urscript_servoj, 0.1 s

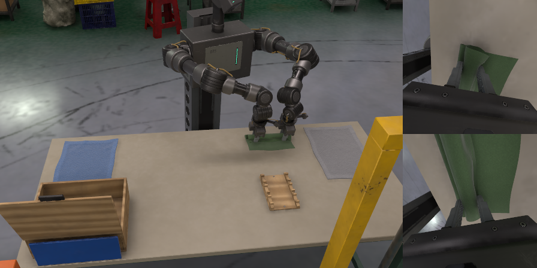R joints 100 -4 -114 76 -65 32 100, 495 15 25, -27 9 -96, 91 -29 -29, 31. L joints 104 6 -126 76 -71 34 48, 539 153 24, -27 9 -96, 91 -29 -28, 31. Torso joints 640. Base. Camera 1757 -858 1259, -71 32 -63, 40 92 1
servoj([1.7409, -0.0641, -1.9959, 1.3271, -1.1326, 0.5544, 1.7391]) # right
rq_move(184) # right
servoj([1.8068, 0.1129, -2.1979, 1.3341, -1.2349, 0.5849, 0.8425]) # left
rq_move(183) # left
set_torso([0.640])
set_base([0.000, 0.000, 0.0000])

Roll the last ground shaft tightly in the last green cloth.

servoj([1.7447, -0.0620, -1.9936, 1.3210, -1.1329, 0.5668, 1.7318]) # right
rq_move(206) # right
servoj([1.8103, 0.1002, -2.2062, 1.3114, -1.2454, 0.6112, 0.8253]) # left
rq_move(206) # left
set_base([0.000, 0.000, -0.0001])
